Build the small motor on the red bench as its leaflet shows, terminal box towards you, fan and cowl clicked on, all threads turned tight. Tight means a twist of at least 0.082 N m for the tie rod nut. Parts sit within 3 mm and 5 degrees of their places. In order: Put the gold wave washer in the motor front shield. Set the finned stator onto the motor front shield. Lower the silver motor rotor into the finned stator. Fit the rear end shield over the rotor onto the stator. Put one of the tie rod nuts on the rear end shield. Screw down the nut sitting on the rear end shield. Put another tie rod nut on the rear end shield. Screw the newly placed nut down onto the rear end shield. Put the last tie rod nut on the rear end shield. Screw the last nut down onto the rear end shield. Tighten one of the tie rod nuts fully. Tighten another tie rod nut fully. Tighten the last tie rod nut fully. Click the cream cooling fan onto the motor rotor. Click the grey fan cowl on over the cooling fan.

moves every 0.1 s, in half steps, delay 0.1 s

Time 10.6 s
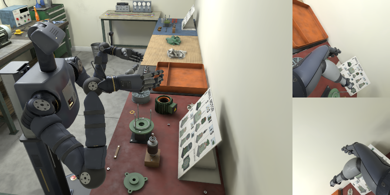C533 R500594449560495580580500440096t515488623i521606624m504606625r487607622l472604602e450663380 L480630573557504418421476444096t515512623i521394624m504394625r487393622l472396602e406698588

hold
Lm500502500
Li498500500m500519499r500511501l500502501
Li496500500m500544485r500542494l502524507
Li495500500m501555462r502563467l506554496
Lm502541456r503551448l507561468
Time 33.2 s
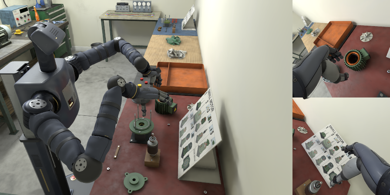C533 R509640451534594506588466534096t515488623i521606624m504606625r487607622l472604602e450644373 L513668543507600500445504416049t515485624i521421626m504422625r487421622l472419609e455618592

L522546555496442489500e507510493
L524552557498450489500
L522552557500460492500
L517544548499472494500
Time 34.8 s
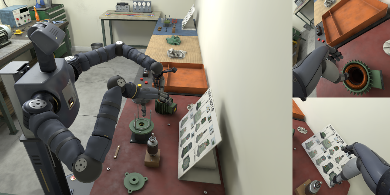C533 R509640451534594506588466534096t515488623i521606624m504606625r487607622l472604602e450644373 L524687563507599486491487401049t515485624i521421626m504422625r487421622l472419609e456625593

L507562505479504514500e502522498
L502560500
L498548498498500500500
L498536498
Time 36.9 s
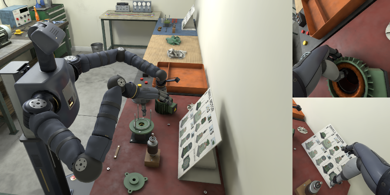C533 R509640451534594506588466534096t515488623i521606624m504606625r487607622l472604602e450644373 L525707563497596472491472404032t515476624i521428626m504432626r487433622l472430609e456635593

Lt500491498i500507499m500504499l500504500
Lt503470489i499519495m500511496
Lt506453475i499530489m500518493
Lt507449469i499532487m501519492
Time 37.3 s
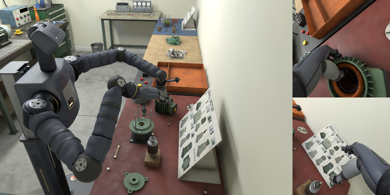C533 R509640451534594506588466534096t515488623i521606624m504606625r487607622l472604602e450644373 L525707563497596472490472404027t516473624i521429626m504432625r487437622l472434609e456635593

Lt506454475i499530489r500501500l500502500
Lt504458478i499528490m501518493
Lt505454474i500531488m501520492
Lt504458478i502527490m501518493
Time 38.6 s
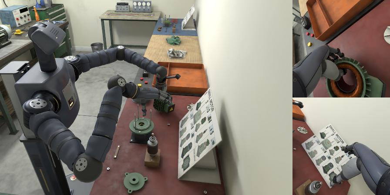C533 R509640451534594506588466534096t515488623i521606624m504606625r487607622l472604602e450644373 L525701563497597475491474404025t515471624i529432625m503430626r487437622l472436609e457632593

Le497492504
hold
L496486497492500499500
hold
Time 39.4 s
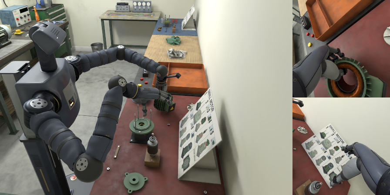C533 R509641451534594506588466534096t515488623i521606624m504606625r487607622l472604602e450644373 L526700564496596473491473404025t516471624i529432625m503431626r487437622l472436609e456632593

hold
hold
L496484499
L492482499
hold
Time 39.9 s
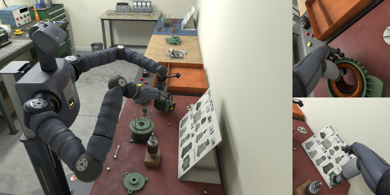C533 R509641451534594506588466534096t515488623i521606624m504606625r487607622l472604602e450644373 L526700563497596473491473404025t516471624i529432625m503431626r487437622l472436609e456632593

hold
hold
L497462495492506499500
L494434491492514499500e497472507
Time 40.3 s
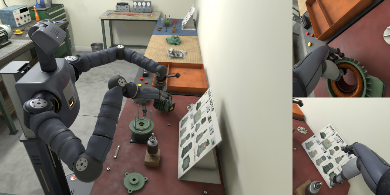C533 R509641451534594506588466534096t515488623i521606624m504606625r487607622l472604602e450644373 L525699563497596473490473404025t516471624i529432625m503431626r487437622l472436609e456632593

L490410478493524497500e495458507
L483404470494530497500
L482410464494534497500
L486418465493536497500
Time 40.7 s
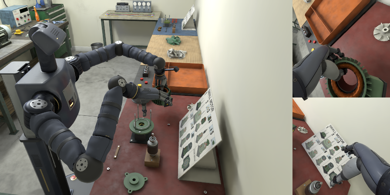C533 R509641451534594506588466534096t515488623i521606624m504606625r487607622l472604602e451645373 L523684558493596473472472408025t516471624i529432625m503431626r487437622l472436609e454625595

L486432465492538499500
L486440467492536499500
L488446469492536499500
L487450471494536499500e495484503
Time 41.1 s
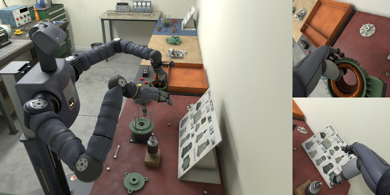C533 R509641451534594506588466534096t515488623i521606624m504606625r487607622l472604602e451645373 L521672551487596475448472419025t516471624i529432625m503431626r487437622l472436609e453621596

L487454471494536499500e496480501
L489456471492538499500e496484501
L487460473492538500500e495492503
L489460473492536500500e498490500
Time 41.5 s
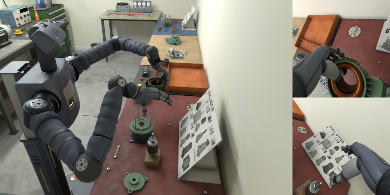C533 R509641451534594506588466534096t515488623i521606624m504606625r487607622l472604602e450645373 L519666545482596479427473437025t516471624i529432625m503431626r487437622l472436609e451618597

L489460473494536501500
L487462473494536501500
L487464471494536501500
L487468471493536503500
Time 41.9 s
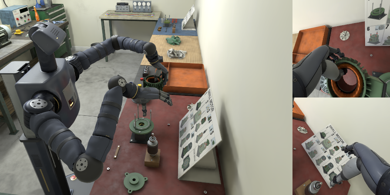C533 R509641451534594506588466534096t515488623i521606624m504606625r487607622l472604602e451645373 L517660539479596483413474459025t516471624i529432625m503431626r487437622l472436609e450616597

L488470469495538503500
L488470469495538503500
L486472467495536503500
L486474467495536505500e511490486
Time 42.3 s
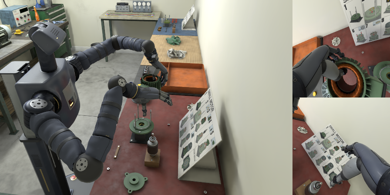C533 R509641451534594506588466534096t515488623i521606624m504606625r487607622l472604602e451644373 L515656533476596488404474486025t516471624i529432625m503431626r487437622l472436609e451616597

L486478467495536505500e513492484
L486478465495536503500e513494484
L483484462497536504500
L483486462497536506500
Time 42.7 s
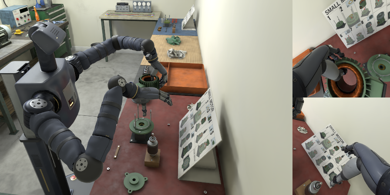C533 R509641451534594506588466534096t515488623i521606624m504606625r487607622l472604602e450644373 L512654526474596493404475513025t516471624i529432625m503431626r487437622l472436609e452616596

L483490460497536506500
L484490458497536506500
L480492455499536506500
L481490452499536504500
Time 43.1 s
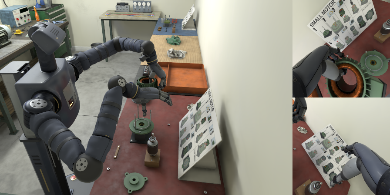C533 R509641451534594506588466534096t515488623i521606624m504606625r487607622l472604602e450644373 L509655518473596499411475539025t516471624i529432625m503431626r487437622l472436609e454618593

L479492447503536507500
L476494443502536509500e531494455
L472498434502536509500e532494451
L469498427503536507500e532498447
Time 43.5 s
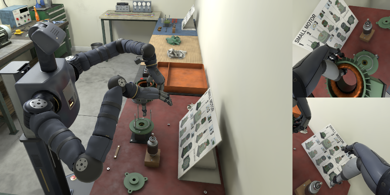C533 R509641451534594506588466534096t515488623i521606624m504606625r487607622l472604602e450644373 L505656506472596506425474561025t516471624i529432625m503431626r487437622l472436609e459619587

L468500423505532507500e530500447
L471500427505526507500e529498444
L476498443503518507500e520496457
L483494460503510505500e515496466
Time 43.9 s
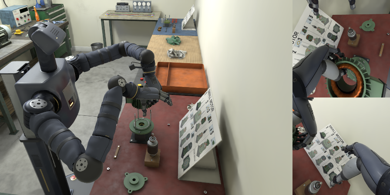C533 R509641451534594506588466534096t515488623i521606624m504606625r487607622l472604602e451644373 L499658491473595513441473576025t516471624i529432625m503431626r487437622l472436609e465619577

L490492480503504505500e508498481
Le504496489
hold
L498486500506500503500
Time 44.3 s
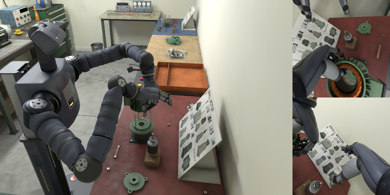C533 R509641451534594506588466534096t515488623i521606624m504606625r487607622l472604602e450644373 L497659487473595514444473578025t515471624i529432625m503431626r487437622l472436609e467620573

hold
L498488500507500503500
L498494500
L498498500507498503500
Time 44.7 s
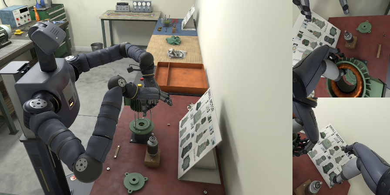C533 R509641451534594506588466534096t515488623i521606624m504606625r487607622l472604602e450644373 L497659488474595515444472578025t515471624i529432625m503431626r487437622l472436609e467620573

L498502500507496503500
L498502500507498503500
L496502499
L496502499
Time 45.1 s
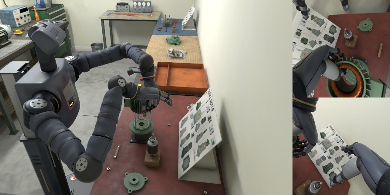C533 R509641451534594506588466534096t515488623i521606624m504606625r487607622l472604602e450644373 L497662488474595517442471576025t516471624i529432625m503431626r487437622l472436609e468620572

L498502500
L498502500
L498502500
L496502499e500500498
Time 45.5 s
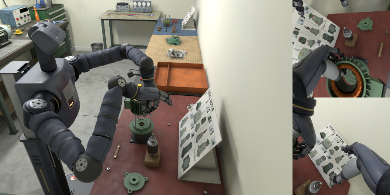C533 R509641451534594506588466534096t515488623i521606624m504606625r487607622l472604602e450644373 L497665488474595517442471576025t516471624i529432625m503431626r487437622l472436609e468622573

Le500496500
hold
hold
hold
hold
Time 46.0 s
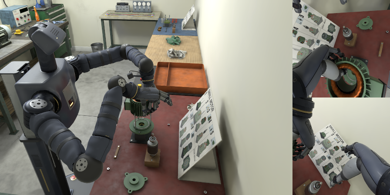C533 R509641451534594506588466534096t515488623i521606624m504606625r487607622l472604602e450644373 L497667488474595517442471576025t516471624i529432625m503431626r487437622l472436609e468623573

hold
L498488500
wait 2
L498508500e500502500
L498528500e499510504
L498542500e502520500
L498542500e502520498
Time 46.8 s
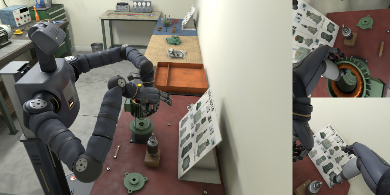C533 R509641451534594506588466534096t515488623i521606624m504606625r487607622l472604602e450644373 L497671488474595516442471576025t516471624i529432625m503431626r487437622l472436609e468624573

L496542499e502522498
L496538499e500516502
L498532500e500510500
Re503504505 L498526500e500512498
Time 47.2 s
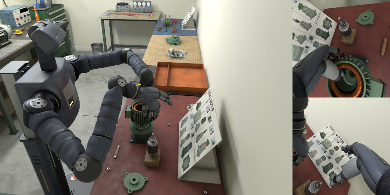C533 R509641451534594506588466534096t515488623i521606624m504606625r487607622l472604602e450644373 L497682488474595516442471576025t516471624i529432625m503431626r487437622l472436609e468630574

L498516500e502506498
L496510499e500504498
L496504499e500502500
L498502500e503498496
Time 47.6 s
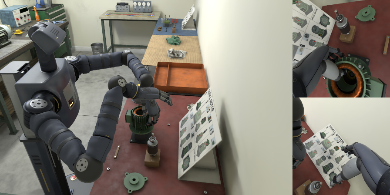C533 R509641451534594506588466534096t515488623i521606624m504606625r487607622l472604602e451645373 L497688488474595516442471576025t516471624i529432625m503431626r487437622l472436609e468633574

Re500498500 L498500500507500505500e503498496
hold
hold
hold
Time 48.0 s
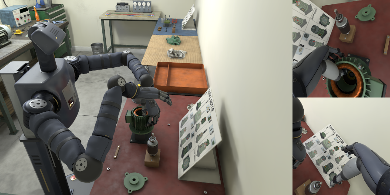C533 R509640451534594506588466534096t515488623i521606624m504606625r487607622l472604602e451644373 L497689488474595516442471576025t515471624i529432625m503431626r487437622l472436609e468633573

hold
Rr500499500
Ri501500500m501500500r500480501l501492504
Ri502500500m502500500r501448487l503463506
Ri502500500r502437457l507439486
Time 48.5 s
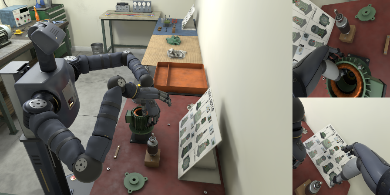C533 R509640451534594506588466534096t515488623i522605624m505606625r488582621l473591608e450645373 L497689488474595517442471576025t515471624i529432625m503431626r487437622l472436609e468634573

Rr502458447l506447460
Rr502486461l505473456
Rr501499487l501496474
Rr500500498l500500491
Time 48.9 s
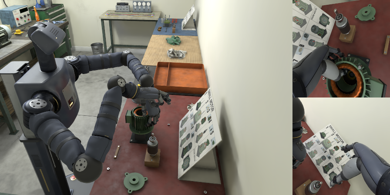C533 R509640451534594506588466534096t515488623i523606624m506606625r490540569l479538565e450645373 L497689488474595517442471576025t515471624i529432625m503431626r487437622l472436609e468634573

Rr500500498 L500490500
Rr500501497l500500498
Rr500500498l500500498
Rr500500498 L500490500504500503500
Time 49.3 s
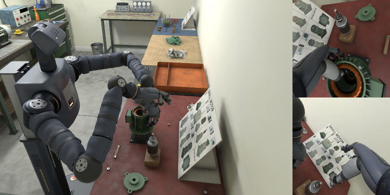C533 R509641451534594506588466534096t515488623i523606624m506606625r490540567l479539562e451645373 L497689488473595517443470576025t516471624i529432625m503431626r487437622l472436609e468633573

Rl500500498 L498488500
L498488500505500505500
hold
hold
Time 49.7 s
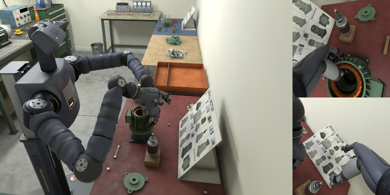C533 R509641451534594506588466534096t515488623i523606624m506606625r490540566l478539560e451645373 L497689488473595517443470576025t516471624i529432625m503430626r487437622l472436609e468634573

hold
hold
L498488500
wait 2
R492506499t500507501i501489501m500492500 L496504501500500498500t504468486i493518494m501512496r501505498
R489514496t500512501i501485501m500488500 L495508503t500497499i499502500m500501500r500501500
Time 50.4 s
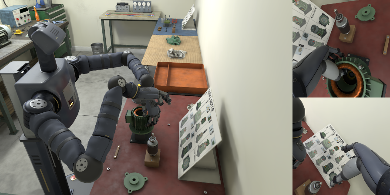C533 R509641451534594506588466534096t515488623i523605624m506606625r490540566l478539560e451645373 L497689487473595517443470576025t515471624i529432625m503431626r487437622l472436609e468633573

R487520493t500512501i500487500m500488500 L495508503t500501500i501498500m500498500r500498500l500498500
R489522492t500513500i500489500m500488500 Lt501502500i502498500m500497500r500497500l500497500
R487526491t500512500i500488500m500488500 Lt501503500i502497500m500496500r500496500l500495500
R483530493t500513500i500494500m500488500 L498500502t500508500i499494500m500494500r500492500l500490500
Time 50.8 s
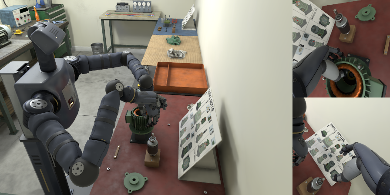C533 R506645450534594506588466534070t515504624i524587625m506590625r490540566l478539560e448647371 L497690488474595516442471576030t515474624i530429625m503428626r487434622l472434609e468634574

R481532492t500505500i500495500m500494500 L498476502t500512500i496490500m501492500r500488500l500487500
R482532488498500500500t500504500i500497500m501495500 L498452500t500508500i495493500m501497499r500491500
R484532489t500503500m501497500 L500430500t500504500i495499500
R485530491t501514499i499493500m500493499r500500499l500500499 L500416500i495502500
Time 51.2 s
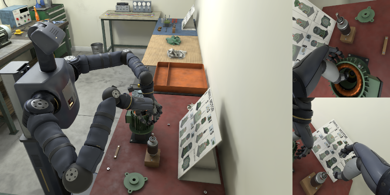C533 R503652448534594506587466534053t515513624i524580625m506581625r490540566l478539560e443650367 L497683488474595517442470576048t515484624i526421626m504421625r487423622l472421609e468632574

R485528493t500502500i500499500m500498500r500500501 L502414502500500498500e498456498
R485526491r500500501 L505420507499500494500t500499500e495458503
R487522493r500500501l501500500 L519434520496502489500i499500500e488468518
R491518494m500501500 L532446533492502480500
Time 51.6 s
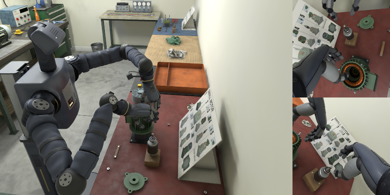C533 R500658446534594506587466534046t515517624i524578625m506578625r490540566l478539559e438652364 L498665489477596516442473576047t515484624i522423626m504422625r487422622l472420609e467623574

R493516497 L550460550488504467500
R492514499 L561472563484508456500
R494508499 L568484572479508447500
R498502500 L569494574480508445500
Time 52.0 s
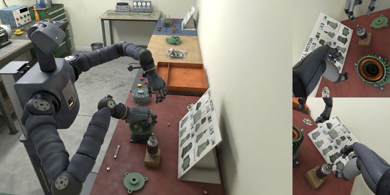C533 R498661445534594506587466534048t515515624i524578625m506578625r490540566l479539559e435654362 L510658499503600507441497581046t515484624i521423626m504422625r487422622l472420609e462622584

L566498570484506456500
L562498559488504469500
L551498544492502480500
L537500531496502489500e488506512
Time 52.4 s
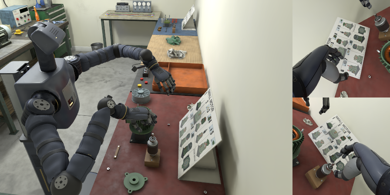C533 R498661445534594506587466535048t515515624i524578625m506578625r490540566l479539559e435654362 L525657513533594495447523582046t515484624i521423626m504422625r487422622l472420609e452630598

L519498516e495498503
Le500498500
hold
hold
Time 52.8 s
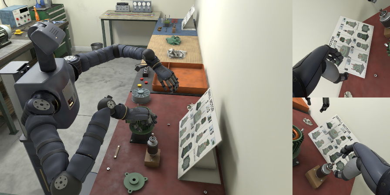C533 R498662445534594506587466534048t515515624i524578625m506578625r490540566l479539559e435654362 L529657516535593493448525582046t515484624i521423626m504422625r487422622l472420609e450631600

hold
hold
L500502500
L502502500
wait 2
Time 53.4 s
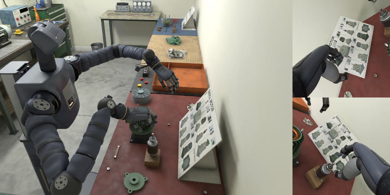C533 R498661445534594506587466534048t515515624i524578625m506578625r490540566l479539559e435654362 L529657516535593494448525582046t515484624i521423626m504422625r487422622l472420609e450631599

hold
R518504503498500512500
R535508507496500524500
R539516507494500533500
R531528506493500539500
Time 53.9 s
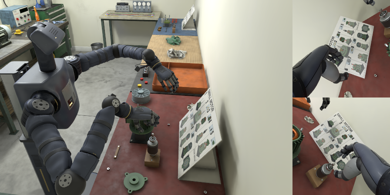C533 R501662445526596504590474535048t515515624i524578625m506578625r490540566l479539559e439653365 L529657516535593494448525582046t515484624i521423626m504422625r487422622l472420609e450631599

R519542506493500535500
R510550502495500526500
R504548499497500514500
R500542498
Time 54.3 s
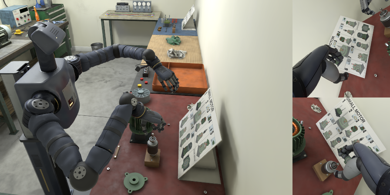C533 R505671446501600499593499536048t515515624i524578625m506578625r490540566l479539559e446654372 L529657516535593494448525582046t515484624i521423626m504422625r487422622l472420609e450631599

R498534500
R498528500
R500524500
R500518500
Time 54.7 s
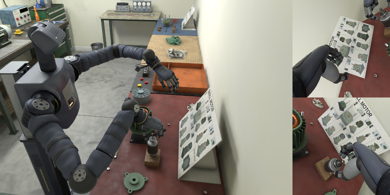C533 R505679446499600499593501536048t515515624i524578625m506578625r490540566l479539559e445657371 L529657516535593494448525582046t515484624i521423626m504422625r487422622l472420609e450631599

R500510500
hold
hold
hold
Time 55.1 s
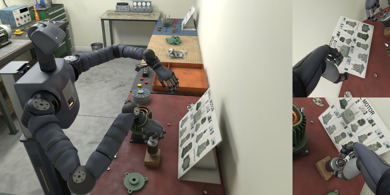C533 R505682446499600499593501536048t515515624i524578625m506578625r490540566l479539559e444658371 L529657516535593494448525582046t515484624i521423626m504422625r487422622l472420609e450631599

Rt500505500i500495500m500495500
hold
Rt500505500i500495500m500495500
Rt500504500i500495500m500495500
Rt500504500i500495500m500495500
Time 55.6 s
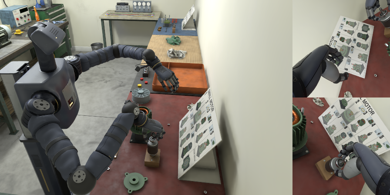C533 R505681446499600499593501536038t515520624i524573625m506573625r490540566l479539559e444658371 L529657516535593494448525582046t515484624i521423626m504422625r487422622l472420609e450631599

Rt500504500i500495500m500495500
Rt500504500i500495500m500495500
Rt500504500i500495500m500498500
Rt500505500i500499500m500500499
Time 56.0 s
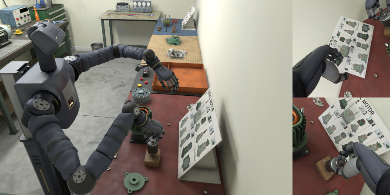C533 R505681446500600499593501536028t515525625i524567626m506568626r490540566l479539559e444658371 L529657516535593494448525582046t515484624i521423626m504422625r487422622l472420609e450631599

Rt500507499i499496499m500496499r500500499
Rt502521494i498489497m499488496r500500497l500501498
Rt504533486i497481493m499481492l500500497
Rt504536483i497479492m499480491r500500497
Rt504537483i497478492m499479491r500500497l501500498
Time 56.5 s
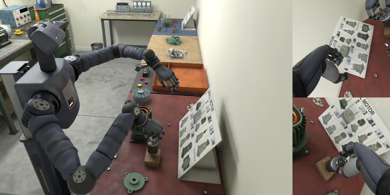C533 R505682446499600499593501536023t515528624i523566625m506567625r490540564l479539557e444658371 L529657516535593494448525582046t515484624i521423626m504422625r487422622l472420609e450631599

Rt504536484r500500497l501501498
Rr500500497l501501498
Rt504537484r500500497l500500498
R500490500
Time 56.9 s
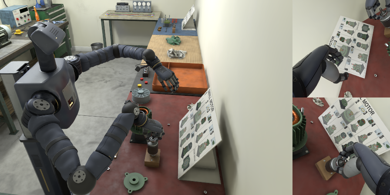C533 R505682446500600499593501536023t515528624i523565625m504566625r490540560l479540555e444658371 L529657516535593494448525582046t515484624i521423626m504422625r487422622l472420609e450631599

R500472500m501481492r500501497l500500498
R500454500e512476500
R500442502e514470501
R497426506r499501499l500501499
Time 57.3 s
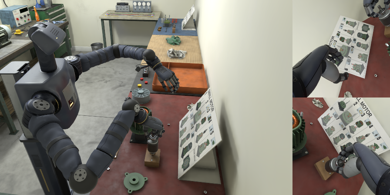C533 R505676446499600499593501536023t515527624i523565625m506566626r490541557l479540552e445656371 L530657516535593494448525582046t515484624i521423626m504422625r487422622l472420609e450631599

R496410509
R494402519
R490400533i498480493r500501499l500501499
R485400546
